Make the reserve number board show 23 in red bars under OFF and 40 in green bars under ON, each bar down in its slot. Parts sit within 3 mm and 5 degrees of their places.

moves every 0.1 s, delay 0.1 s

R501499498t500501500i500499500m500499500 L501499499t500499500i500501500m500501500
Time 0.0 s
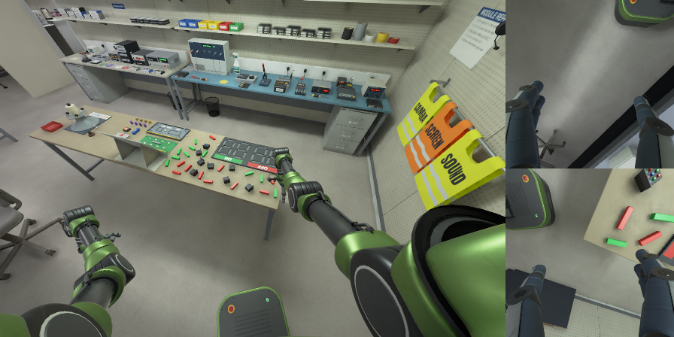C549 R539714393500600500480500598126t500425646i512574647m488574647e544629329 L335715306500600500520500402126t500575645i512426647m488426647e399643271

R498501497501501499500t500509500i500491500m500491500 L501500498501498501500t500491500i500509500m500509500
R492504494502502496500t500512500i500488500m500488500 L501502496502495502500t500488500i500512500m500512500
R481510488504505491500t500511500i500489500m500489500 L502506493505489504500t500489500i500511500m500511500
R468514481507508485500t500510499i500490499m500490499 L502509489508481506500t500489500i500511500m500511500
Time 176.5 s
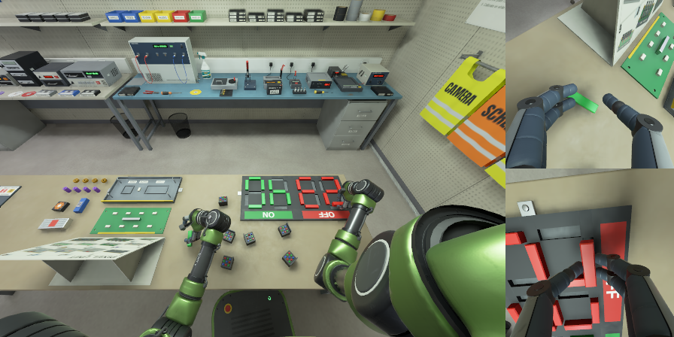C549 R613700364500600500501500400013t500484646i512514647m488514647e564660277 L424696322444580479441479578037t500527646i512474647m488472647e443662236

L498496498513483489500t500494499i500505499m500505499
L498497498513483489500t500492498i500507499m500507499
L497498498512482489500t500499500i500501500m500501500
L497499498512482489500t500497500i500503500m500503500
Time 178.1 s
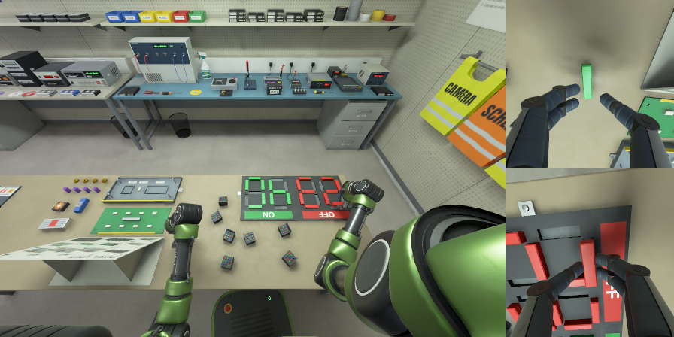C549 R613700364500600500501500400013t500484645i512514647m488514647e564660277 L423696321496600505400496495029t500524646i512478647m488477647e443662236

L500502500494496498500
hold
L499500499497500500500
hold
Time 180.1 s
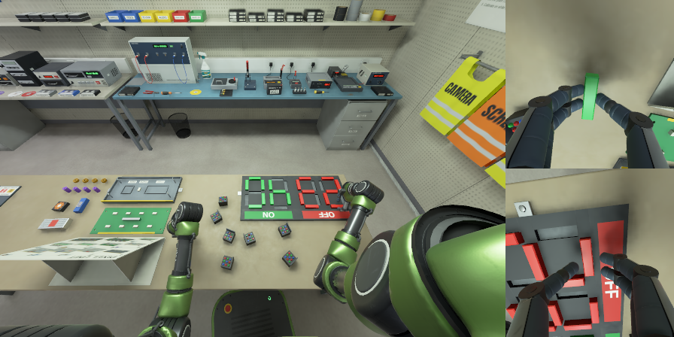C549 R613699362500600500499500400031t500475645i512523647m488524647e564660275 L424701321500600501401500483013t500515645i512485647m488485647e443662238

R504472473500506500500t500477500i500524500m500524500 L536468527506508501500t500489496
R504476470500506500500t500477500i500524500m500523500 L544481533506509501500i500510496
R505480466500506500500 L549491538506508501500
R505482465500506500500 L550496539505507500500
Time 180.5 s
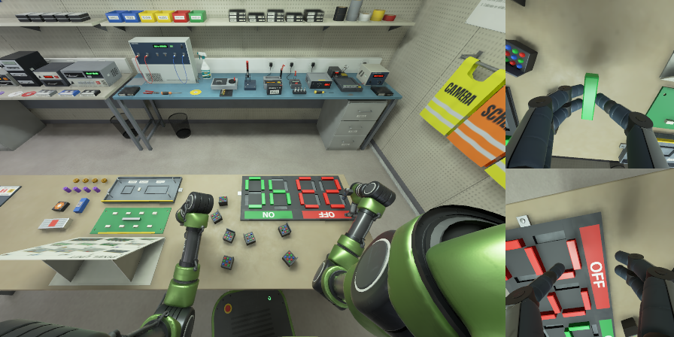C549 R614689354500600501492501400080t500451646i512548647m488547647e562661272 L436691331498600508400499493013t500515645i512485647m488485647e444662245

R505484464500505501500 L551498539504506499500
R505485464500505500500 L550498538503505498500
R505485464499505500500 L550499538502504498500
R505486466499506500500 L550499539501503498500
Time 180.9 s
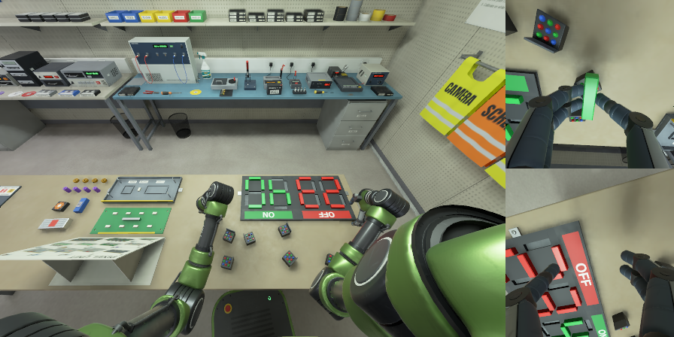C549 R616684342500600501486501401089t500446646i512553647m488552647e559662267 L454690345499599512400499500013t500515645i512485646m488485647e449660257

R504488473 L550500539499503498500
R502492480 L550500539498502499500
R501495489 L550500539496500499500
L549502539495498499500
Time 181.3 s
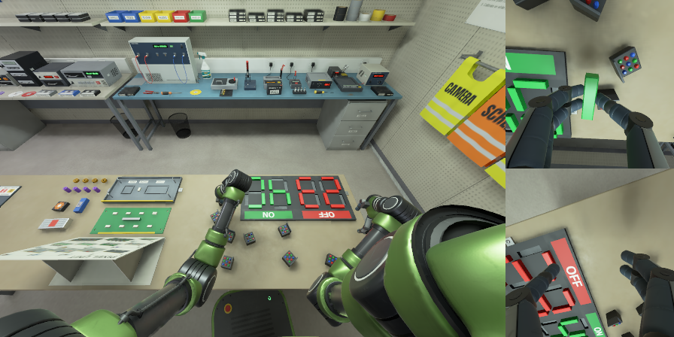C549 R618681333500600500481500402089t500446646i512553647m488552647e557662263 L471690359501599510400500502013t500515645i512485646m488485647e456654272

L545506536494497500500
L539511531493497500500
L529517522494498500500
L520521515
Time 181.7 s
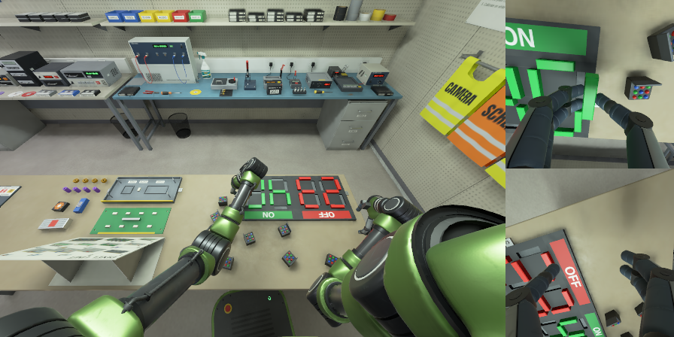C549 R618680332500600500481500402089t500446646i512553647m488552647e556662263 L486693371500600502400500499013t500515645i512485646m488485647e467642289

L510521507499500500500
L504516503
hold
hold
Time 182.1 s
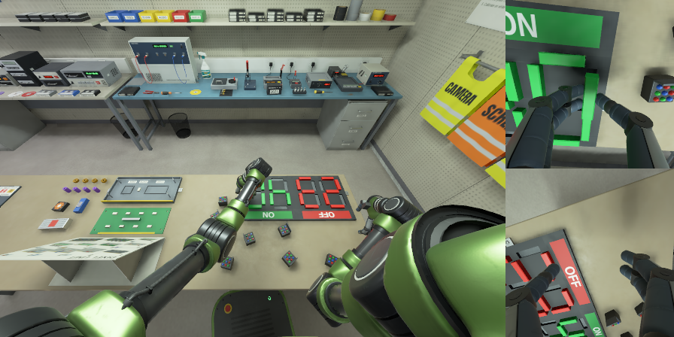C549 R618680332500600500482500402089t500446646i512553647m488552647e556662263 L490700374500600500400500499013t500515645i512485646m488485647e471635296

hold
hold
L499506498500499499500
L498513497500498499500
L498517497
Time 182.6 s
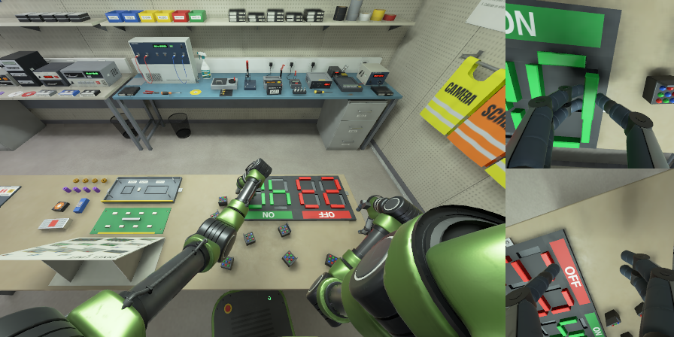C549 R618680332500600500482500402089t500446646i512553647m488552647e557662263 L490701374500600500400500499013t500515645i512485646m488485647e471635296

L499515498t500492497i500507497m500507497
L499511499t500497499i500502499m500503499
L499506499t500501500i500499500m500499500
Lt500502500i500498500m500498500
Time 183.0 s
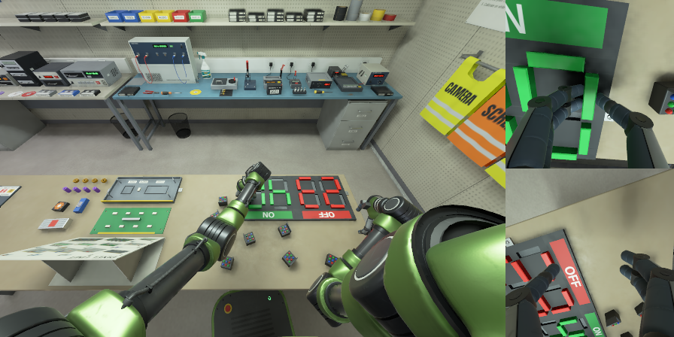C549 R618680332500600500482500402089t500446646i512553647m488552647e557662263 L490707373501600500400501497014t500516645i512484647m488484647e471634296

Lt500503500i500497500m500497500
L500493499t500504500i500496500m500496500
L498484498t500507500i500494500m500494500
L492470496t500505500
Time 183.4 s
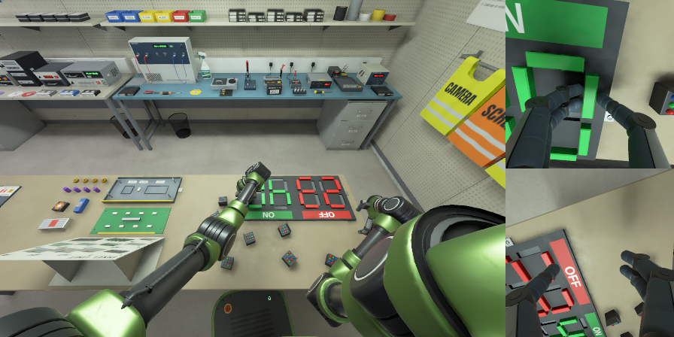C549 R618680332500600500482500402089t500446646i512553647m488552647e557662263 L490706374501600500400501497021t500519645i512481647m488481647e471634297

L483459492t500504500
L468460485502502500500t500510500i500490500m500490500
L455467479503503500500t500518500i500482500m500483500
L444477474504503500500t500524500i500476500m500476500
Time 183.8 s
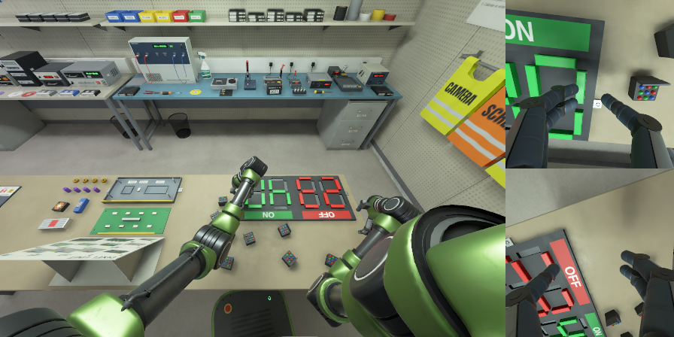C549 R618680332500600500482500402089t500446646i512553647m488552647e556662263 L483694371501600502400501498038t500528645i512473647m488473647e467640292

L439483473503503500500t500523500i500477500m500477500
L438487473502502501500
L438489473
L438490473499500502500
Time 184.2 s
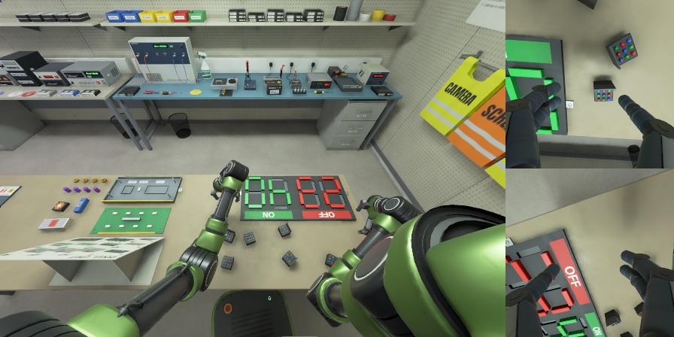C549 R618680332500600500482500402089t500446646i512553647m488552647e557662263 L464688362501600505400501502086t500553645i512449647m488449647e457650280

L438490473498499502500
L438490473497498501500
L438490474496497501500
L439490474
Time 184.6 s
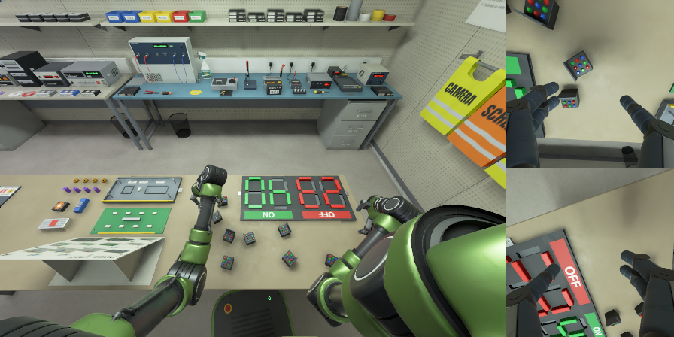C549 R618680333500600500482500402089t500446646i512553647m488552647e557662263 L442684353500600503400500500089t500554645i512448647m488448647e449655271

L442490475497498500500
L449492477
L458493482
L470495486
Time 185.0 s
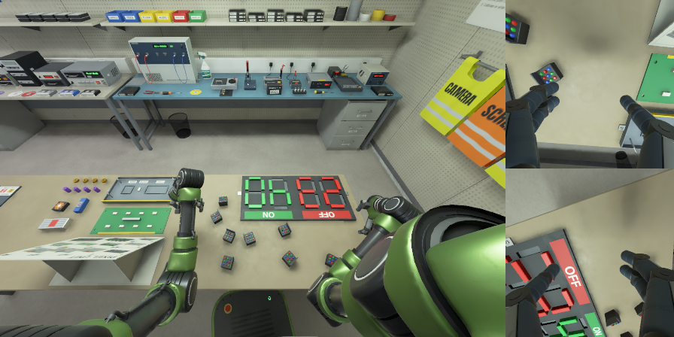C549 R618680333500600500482500402089t500446646i512553647m488552647e557662263 L424681345501600500400501498089t500554645i512448647m488448647e443657266

L480496491
L489498495
hold
L499499499
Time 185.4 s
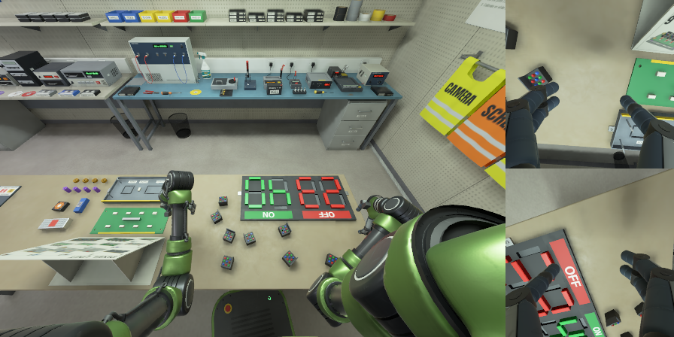C549 R618680333500600500482500402089t500446646i512553647m488552647e557662263 L417680342501600500400501498089t500554645i512448647m488448647e441658263

hold
hold
hold
hold
